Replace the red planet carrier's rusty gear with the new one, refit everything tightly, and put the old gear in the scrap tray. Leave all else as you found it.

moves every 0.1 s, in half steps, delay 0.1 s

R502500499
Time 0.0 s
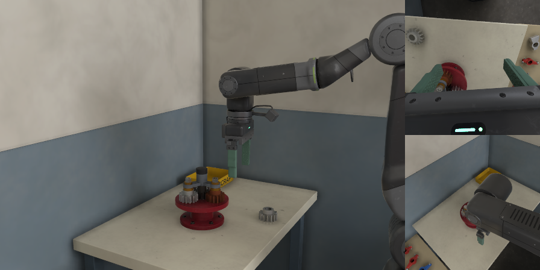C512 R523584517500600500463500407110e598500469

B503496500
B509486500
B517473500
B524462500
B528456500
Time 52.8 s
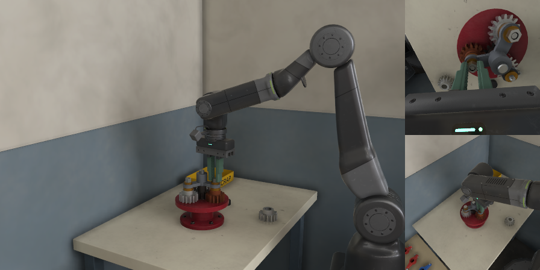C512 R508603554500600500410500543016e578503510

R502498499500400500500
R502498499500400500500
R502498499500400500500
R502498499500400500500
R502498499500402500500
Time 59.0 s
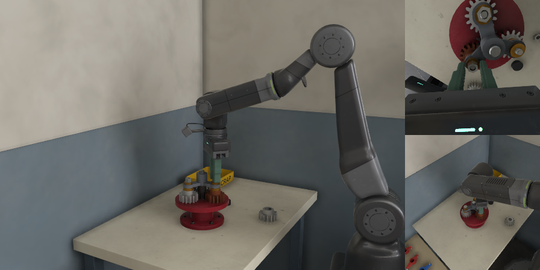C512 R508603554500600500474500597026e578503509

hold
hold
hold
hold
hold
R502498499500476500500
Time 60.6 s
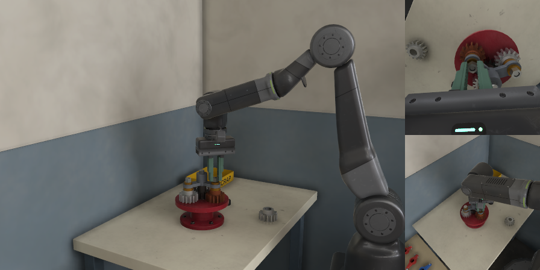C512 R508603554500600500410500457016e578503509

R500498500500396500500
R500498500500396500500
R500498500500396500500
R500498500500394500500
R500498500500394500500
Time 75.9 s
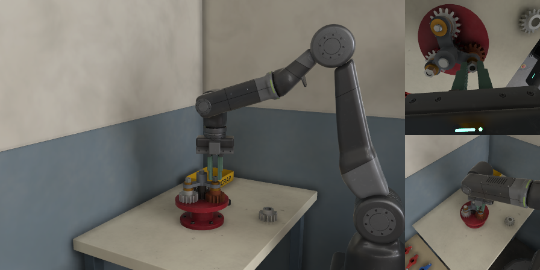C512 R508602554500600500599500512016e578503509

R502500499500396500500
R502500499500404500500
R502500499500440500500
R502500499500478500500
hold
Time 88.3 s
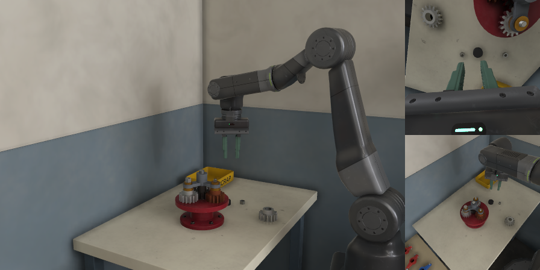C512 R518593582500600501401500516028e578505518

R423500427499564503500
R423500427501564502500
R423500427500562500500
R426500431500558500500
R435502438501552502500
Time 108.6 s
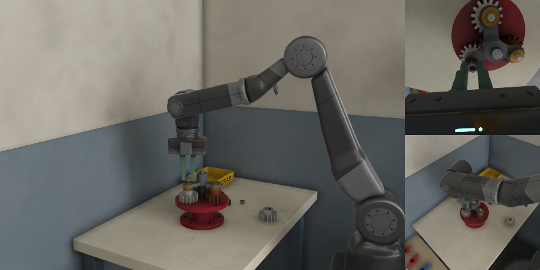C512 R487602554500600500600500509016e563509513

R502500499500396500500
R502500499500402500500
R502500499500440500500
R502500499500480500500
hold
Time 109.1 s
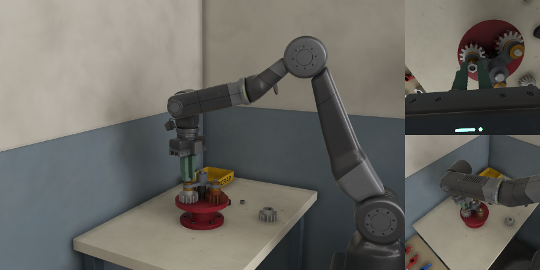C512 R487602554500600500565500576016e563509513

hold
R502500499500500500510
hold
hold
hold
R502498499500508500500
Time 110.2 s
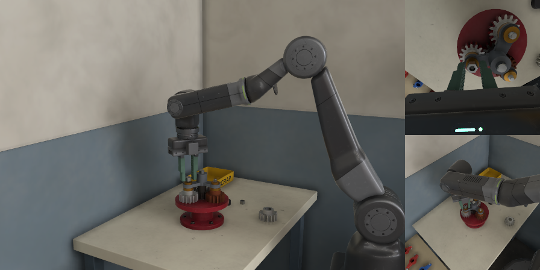C512 R487602554500600500599500512026e563509513

R502498499502604499500
R502500499501604502500
R502500499501606502500
R502498499500604500500
R502498499500604500500
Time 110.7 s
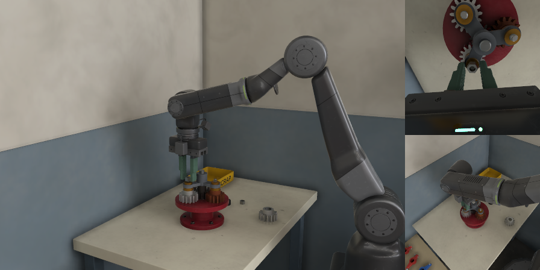C512 R487602554500600500563500423026e563509512

R502498499500606500500
R502498499500604500500
R500500500500604500500
R502500499500604500500
R502498499500604500500
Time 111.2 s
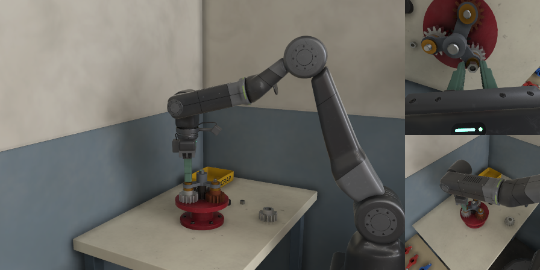C512 R487602554500600500478500402026e563510513

R502498499501606502500
R502498499501606502500
R502498499500604500500
R502498499500604500500
R502500499500604500500
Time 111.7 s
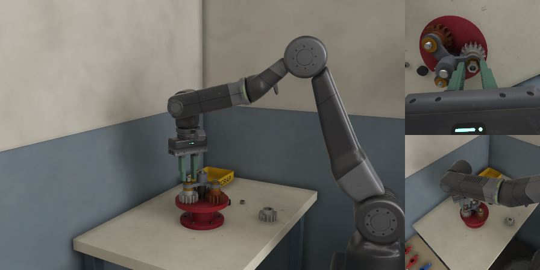C512 R487602554500600500406500466026e563509512

R501500497501604502500
R502498499501604502500
R502498499500606500500
R502498499500606500500
R502500499500604500500
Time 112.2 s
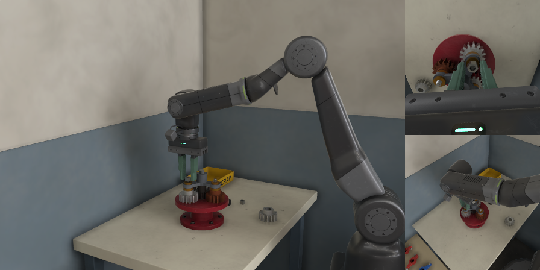C512 R487602554500600500421500562026e563510512

R502498499501596502500
R502498499501560502500
R502498499500520500500
hold
R500500500500500500474
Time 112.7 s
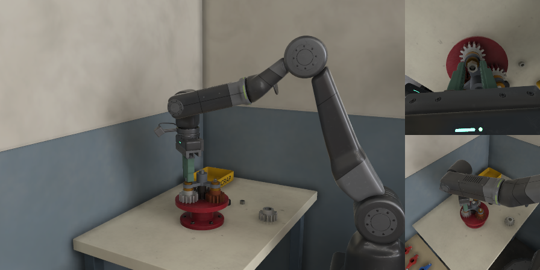C512 R487602554500600500467500594026e563509513

hold
hold
hold
hold
R502498499
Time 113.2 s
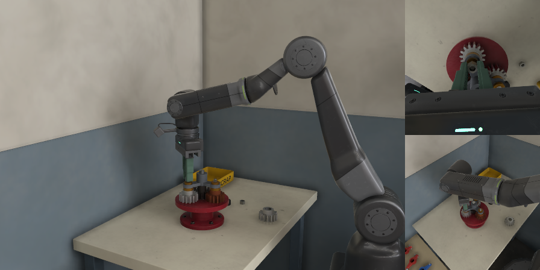C512 R487602554500600500467500594016e563510513

R502498499500492500500
R502498499500456500500
R502498499500416500500
R502498499500398500500
R502498499500396500500
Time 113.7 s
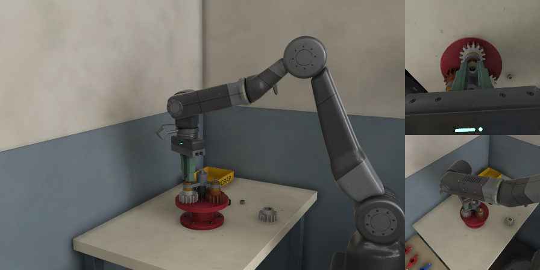C512 R487602554500600500423500564016e563510512

R502498499500396500500
R502498499500396500500
R502498499500394500500
R502498499500394500500
R502498499500396500500
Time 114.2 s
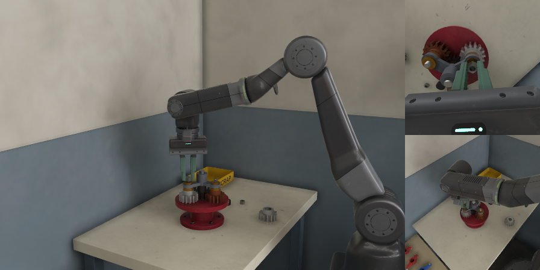C512 R487602554500600500408500460016e563509512

R502498499500396500500
R502498499500396500500
R502498499500396500500
R502498499500394500500
R502498499500394500500
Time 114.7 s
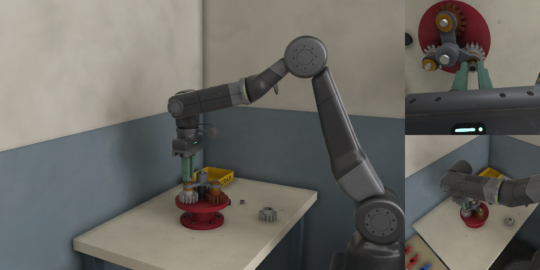C512 R487602554499600500475500403016e563509512

R502498499500396500500
R502498499500396500500
R502498499500396500500
R502498499500396500500
R502498499502394499500
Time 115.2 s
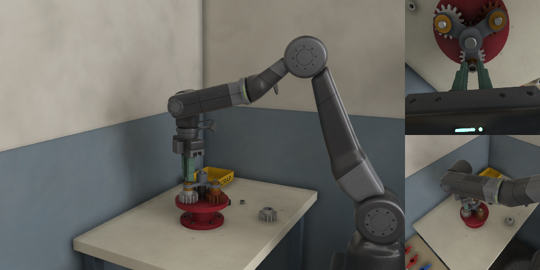C512 R487602554500600500568500427016e563509513

R502498499502394499500
R502498499500396500500
R502498499500396500500
R502498499500396500500
R502498499500396500500
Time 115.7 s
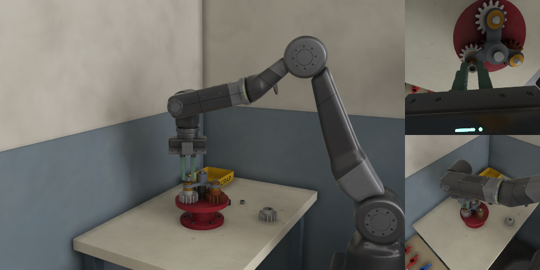C512 R487602554500600500596500528016e563509513

R502498499500394500500
R502498499500402500500
R502498499500440500500
hold
hold
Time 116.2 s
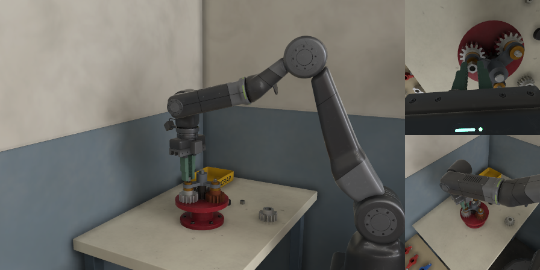C512 R487602554500600500565500576016e563509513

R502498499500500500500
hold
R502498499500500500510
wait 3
R502498499500508500500
R502500499500544500500
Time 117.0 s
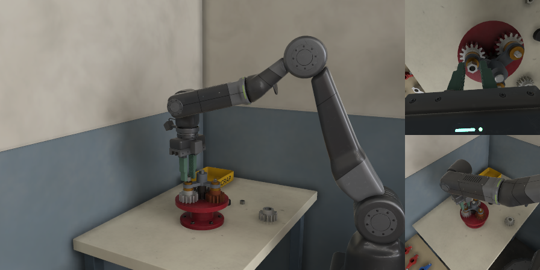C512 R487602554500600500566500575026e563509513

R502500499500584500500
R502498499500602500500
R502498499500604500500
R502498499500604500500
R502498499500604500500
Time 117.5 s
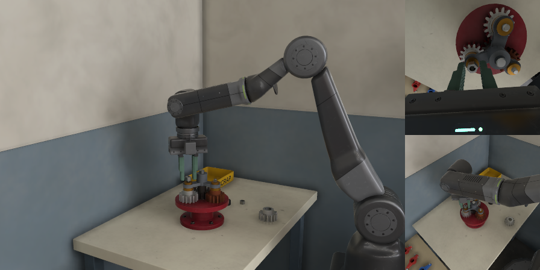C512 R487602554500600500600500502026e563509513

R502498499502604499500
R502500499502604499500
R501500497500606500500
R502498499500606500500
R502498499500604500500
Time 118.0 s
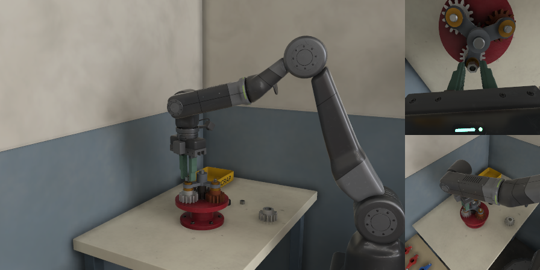C512 R487602554500600500555500416026e563509512

R502500499500604500500
R502500499501604502500
R502498499501604502500
R502496499500606500500
R502498499500606500500
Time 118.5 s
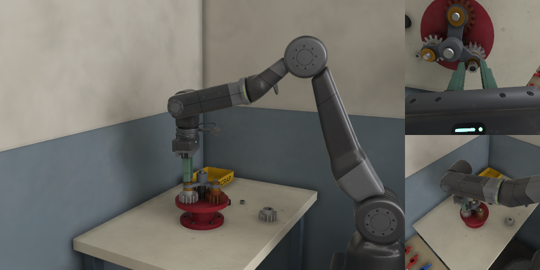C512 R487602554500600500459500409026e563509512

R502500499500604500500
R502498499500604500500
R502498499500604500500
R502500499501604502500
R502500499501604502500
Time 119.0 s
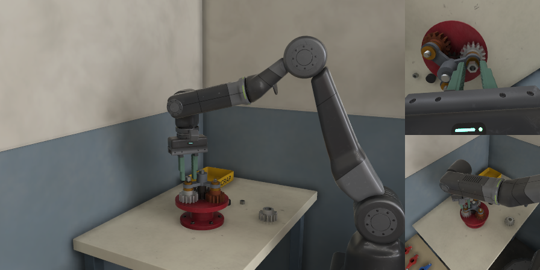C512 R487602554500600500401500486026e563509512

R502498499500604500500
R502498499500606500500
R502498499501606502500
R502498499501604502500
R502498499500596500500
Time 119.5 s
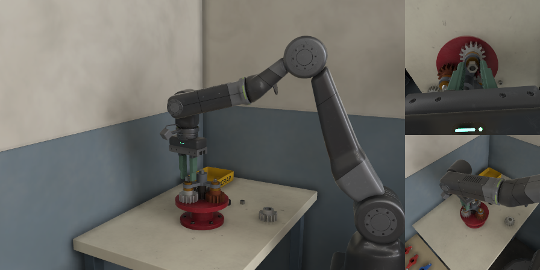C512 R487602554500600500435500576026e563509512

R500500500500560500500
R502500499500520500500
R501498497
R501498497500500500474
R502498499
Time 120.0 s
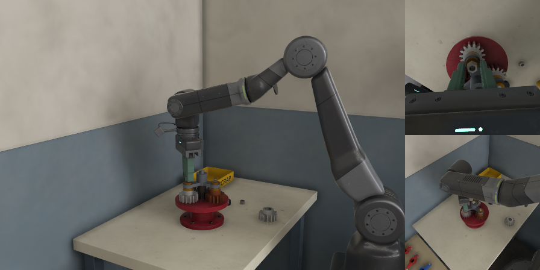C512 R487602554500600500467500594026e563509512

hold
hold
hold
hold
R502498499500492500500
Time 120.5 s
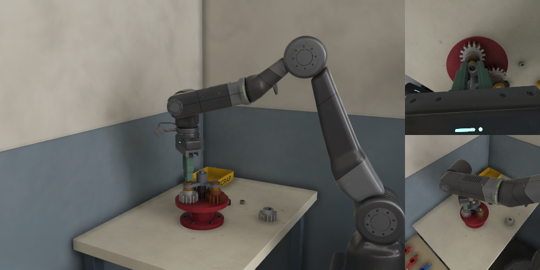C512 R487602554500600500467500594016e563509512

R502498499500456500500
R502498499500416500500
R502498499500400500500
R502498499500398500500
R502498499500396500500
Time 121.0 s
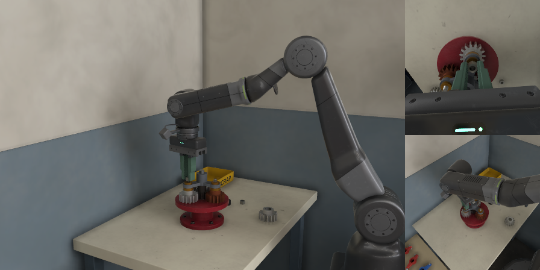C512 R487602554500600500413500548016e563509512

R502498499500396500500
R502498499500396500500
R502496499500396500500
R502496499500396500500
R502496499500396500500
